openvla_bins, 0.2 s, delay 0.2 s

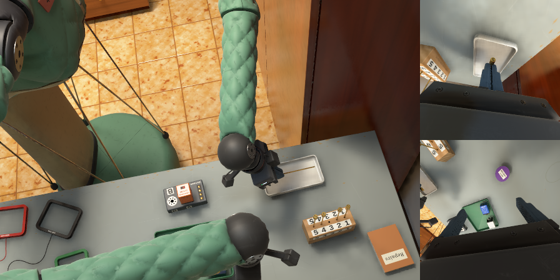R 85 267 1074, 12 46 88, 1 89 -46, 110. L 180 88 1336, 57 29 77, -21 -85 48, 1. Camera 1288, -12 -46 -88

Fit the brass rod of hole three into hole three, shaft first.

128 128 128 128 128 128 255 130 118 100 93 119 108 0
